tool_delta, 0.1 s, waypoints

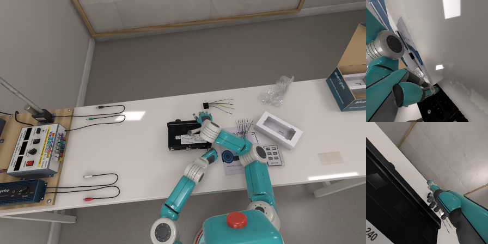R 24 762 415, -11 98 17, -2 -17 98, 0, tips 42 63 53, 15 53 70, 4 51 72, -9 52 70, -21 45 60. L 50 790 304, -12 54 84, -99 -9 -8, 0, tips 15 -30 82, 11 -35 83, 4 -29 45, -6 -27 40, -14 -26 36. Camera 808, -6 87 49, 100 7 0

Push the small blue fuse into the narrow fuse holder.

R500498501501500500500t501501499i500500500m499497499r500501500l500500500 L497500505500500500501t496495498i501507498m500500500r500500502l500500501
